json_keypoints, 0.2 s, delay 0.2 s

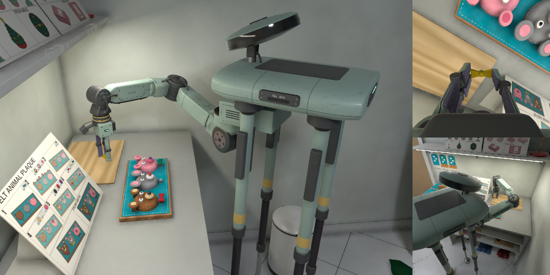R 653 257 115, 1 0 -100, -92 38 -1, 43. Base. Camera -307 1060 752, 47 -77 -43, -85 -52 1
{"arm": {"points": [651.5, 256.1, 235.1, 682.0, 244.7, 115.4, 624.0, 268.8, 114.8]}, "base": [0.0, 0.0, 0.000]}

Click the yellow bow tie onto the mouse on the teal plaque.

{"arm": {"points": [560.1, 210.1, 234.8, 582.1, 195.0, 114.9, 538.5, 224.4, 114.7]}, "base": [0.0, 0.1, 0.000]}
